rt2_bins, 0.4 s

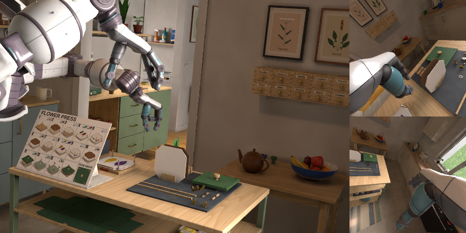R 392 -514 532, 1 -1 -100, 100 0 1, 119, tips 21 -14 152, 30 130 154, 6 130 155. L 685 199 240, 8 0 -100, -95 -30 -8, 9, tips 21 -36 153, 24 -76 155, 9 -54 92. Base. Camera 69 -1783 687, 34 92 -18, 94 -33 8

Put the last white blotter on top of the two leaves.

0 128 128 128 128 128 128 0 128 128 128 128 128 128 128 128 128 156 91 137 128 125 181 254 127 128 128 128 127 128 128 127 129 128 128 128
